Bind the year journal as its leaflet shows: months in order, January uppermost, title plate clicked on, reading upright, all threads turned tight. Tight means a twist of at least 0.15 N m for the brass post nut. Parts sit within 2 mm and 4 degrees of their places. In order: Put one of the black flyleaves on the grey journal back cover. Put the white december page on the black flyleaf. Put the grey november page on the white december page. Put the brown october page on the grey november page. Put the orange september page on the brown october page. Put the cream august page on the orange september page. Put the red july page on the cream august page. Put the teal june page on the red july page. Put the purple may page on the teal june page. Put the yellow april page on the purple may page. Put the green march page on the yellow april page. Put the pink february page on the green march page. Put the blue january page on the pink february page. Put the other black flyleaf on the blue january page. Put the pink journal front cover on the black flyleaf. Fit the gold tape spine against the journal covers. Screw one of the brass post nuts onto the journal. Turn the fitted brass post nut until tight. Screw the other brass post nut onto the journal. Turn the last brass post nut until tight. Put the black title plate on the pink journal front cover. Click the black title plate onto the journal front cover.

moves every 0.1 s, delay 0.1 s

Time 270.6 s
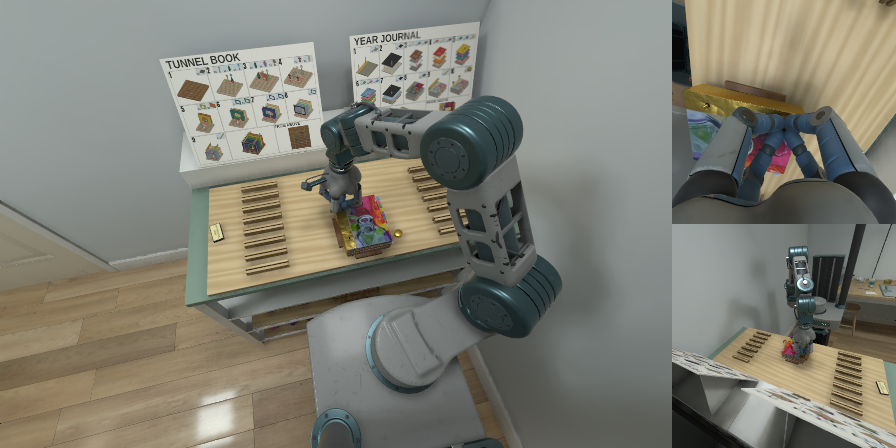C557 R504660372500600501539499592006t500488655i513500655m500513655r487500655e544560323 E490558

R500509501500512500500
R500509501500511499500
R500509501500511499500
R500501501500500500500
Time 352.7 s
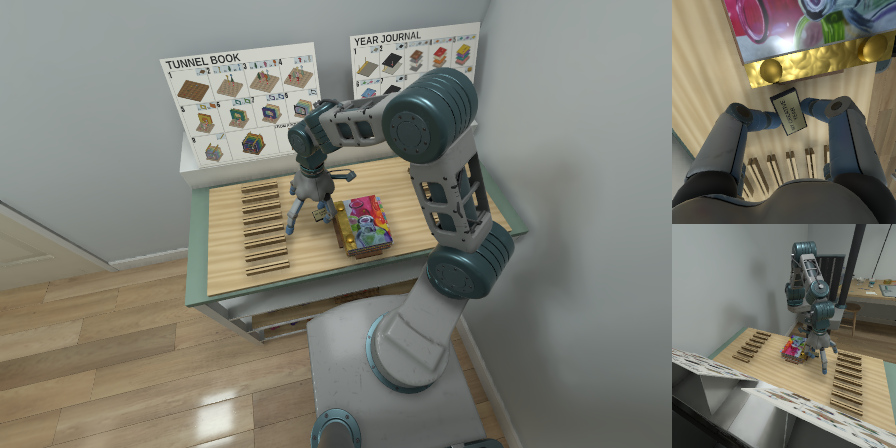C557 R488659368498600493429494429102t500482655i542500661m500603651r399500652e534555331 E490558

R524488503493507503500
R528494504494505503500
R529498504495504502500
R529500505496504502500
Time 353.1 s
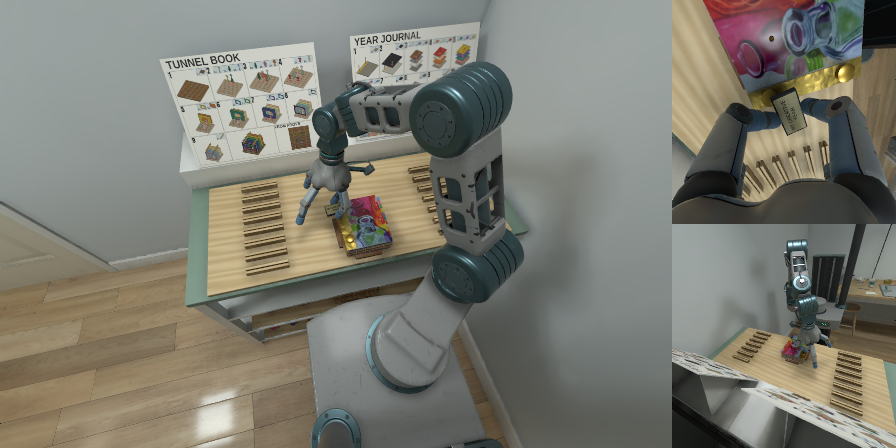C557 R499656368493599485424485436102t500482655i542500661m500603651r399500652e543554331 E490558

R527500505497504502500
R525501505497503501500
R521501504498502501500
R512501502
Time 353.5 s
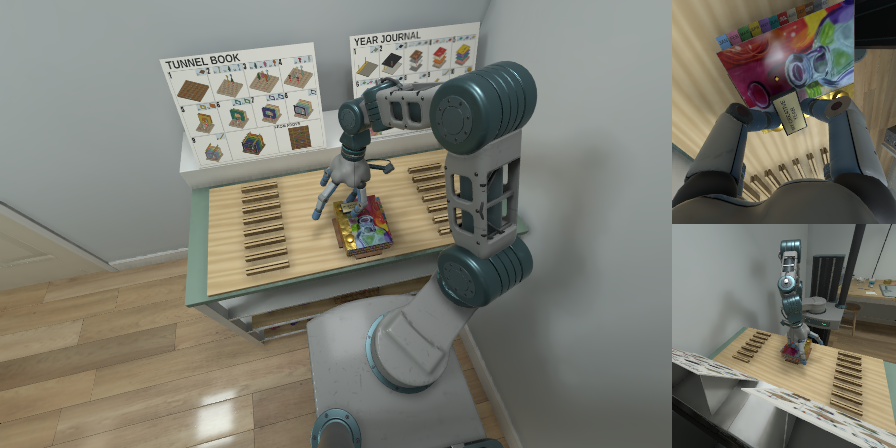C557 R510656370489598482422481441102t500482655i542500661m500603651r399500652e549554332 E490558

hold
hold
hold
R506502501
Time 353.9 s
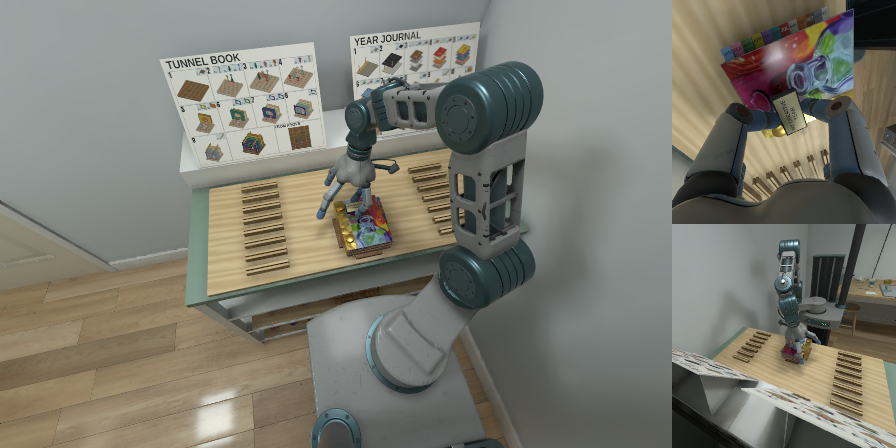C557 R511656370489598482422480441102t500482655i542500661m500603651r399500652e550554331 E490558

R511504502501501500500
R514506503
R513507503
R511508502
